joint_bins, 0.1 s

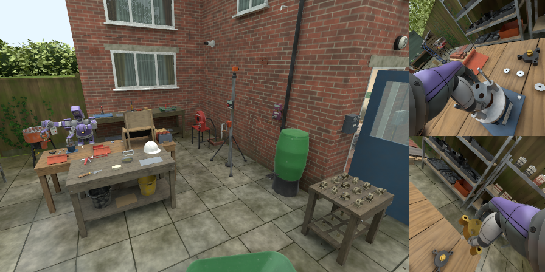R joints 158 71 -108 107 64 -109 96, 489 -439 1037, 2 -5 -100, 33 -94 6, 42, tips 15 17 125, 24 76 126, 6 72 126, -10 43 56. L joints 125 11 -93 101 55 -67 66, 513 -141 912, 6 -3 -100, -84 54 -7, 44, tips 15 -16 124, 24 -76 125, 6 -74 125, -10 -40 64. Torso joints 336. Base. Camera 4045 544 2097, -85 40 -34, 42 91 1

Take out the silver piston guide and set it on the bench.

128 128 128 128 128 128 128 71 128 128 128 128 128 128 128 128 128 128 128 128 130 128 130 128 131 126 126 75 128 127 128 128 129 128 128 129 128 128 128 127 128 128 128 128
